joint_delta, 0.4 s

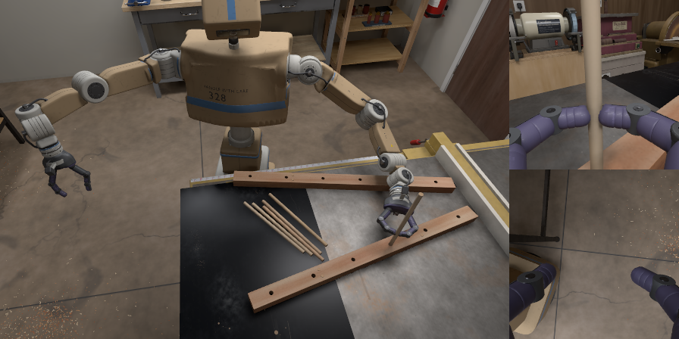R joints 95 37 5 2 -84 -80 120, 524 -480 145, 24 17 -96, 32 -94 -9, 65, tips 0 -41 146, 0 41 147. L joints 23 62 -33 59 9 31 158, 573 571 109, 98 -21 -1, -21 -98 -1, 4, tips 0 11 128, 0 -10 129. Torso joints 491. Base. Camera 1113 209 987, -66 -9 -75, -11 99 -2

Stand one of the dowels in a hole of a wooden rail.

R500500500500500500500501t500500500i500500500 L502512493511483486503496t500484490i500526479 B500500500
